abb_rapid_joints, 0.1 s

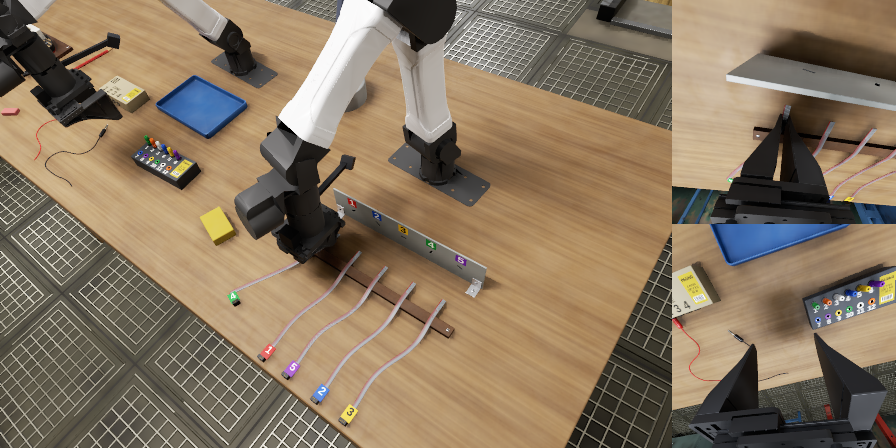R joints 0 29 69 86 89 1, 398 -294 980, -7 2 -100, 2 100 2, 75. L joints 10 7 122 48 91 14, 307 249 872, 6 0 -100, -7 100 0, 6. Camera 581 661 1584, -34 -48 -80, -68 72 -14
T_ROB_R: MoveAbsJ [0.3,29.2,68.8,86.2,88.8,1.2], vmax, fine, tool0;
T_ROB_R: g_MoveTo 75.0;
T_ROB_L: MoveAbsJ [9.8,7.1,122.0,47.5,90.8,13.6], vmax, fine, tool0;
T_ROB_L: g_MoveTo 6.4;

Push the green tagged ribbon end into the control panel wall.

T_ROB_L: g_MoveTo 0.0;
